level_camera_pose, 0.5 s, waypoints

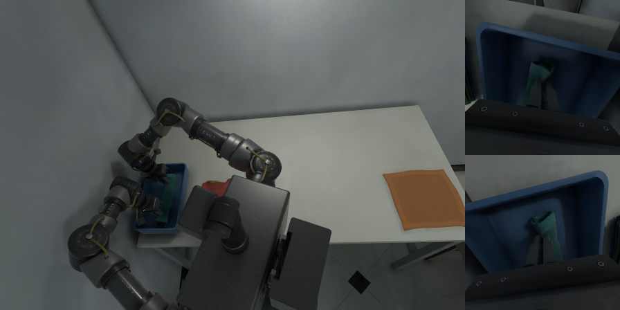R -470 1027 566, 17 98 -1, 98 -17 -4, 5. L -475 1027 405, 17 99 -1, -98 17 4, 7. Base. Camera 1074, -12 83 55, 99 14 0
R382757391517598499598483496005 L381757351517599499402517504007 B500500500

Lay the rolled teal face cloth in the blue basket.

R378757392514599500599486496000 L376757351513599499401513504005
